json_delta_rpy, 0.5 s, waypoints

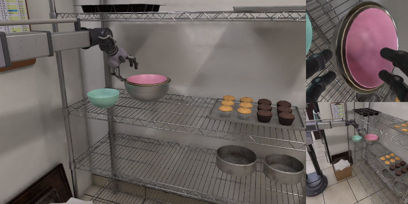R 202 929 173, 13 66 -74, 44 63 64, 66, tips 19 -42 146, 18 41 147, -18 41 147, -18 -41 147. Camera 783 -200 448, -35 88 -32, 93 37 -1

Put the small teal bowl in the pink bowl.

{"arm": {"position": {"x": -36.4, "y": -15.7, "z": 3.6}, "rotation": {"roll": 1.7, "pitch": 15.3, "yaw": -13.9}, "grip": 0.55, "thumb": {"thumb_x": 0.0, "thumb_y": -0.9, "thumb_z": 0.0}, "index": {"index_x": 0.0, "index_y": 1.8, "index_z": -0.1}, "middle": {"middle_x": 0.0, "middle_y": 2.0, "middle_z": -0.1}, "ring": {"ring_x": 0.0, "ring_y": -2.0, "ring_z": -0.1}}}
